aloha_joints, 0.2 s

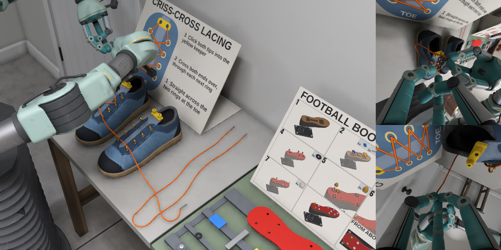R joints 109 1 -111 58 -28 60 2, 559 199 201, -13 82 -56, -98 -18 -4, 0, tips 0 -9 146, 6 4 144, -7 3 145. L joints 102 60 -80 100 -88 84 -9, 523 227 205, 26 -60 -75, 82 -27 50, 21, tips 0 -28 102, 12 -7 147, -12 -7 147. Torso joints 203. Base. Camera 460 -954 1000, 18 69 -70, 97 -26 0
[1.772, 1.055, -1.400, 1.753, -1.538, 1.462, -0.149, 0.15, 0.000, -0.028, 0.102, 0.012, -0.007, 0.147, -0.012, -0.007, 0.147, 1.898, 0.020, -1.946, 1.007, -0.487, 1.053, 0.027, 0.00, 0.000, -0.009, 0.146, 0.006, 0.004, 0.144, -0.007, 0.003, 0.145, 0.203, 0.000, 0.000, 0.000]

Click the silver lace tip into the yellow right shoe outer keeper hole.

[1.775, 1.076, -1.396, 1.819, -1.574, 1.442, -0.340, 0.15, 0.000, -0.028, 0.103, 0.012, -0.006, 0.147, -0.012, -0.007, 0.147, 1.851, 0.032, -1.885, 0.974, -0.542, 1.115, -0.210, 0.02, 0.000, -0.006, 0.145, -0.012, 0.000, 0.133, 0.010, 0.002, 0.135, 0.203, 0.000, 0.000, 0.000]
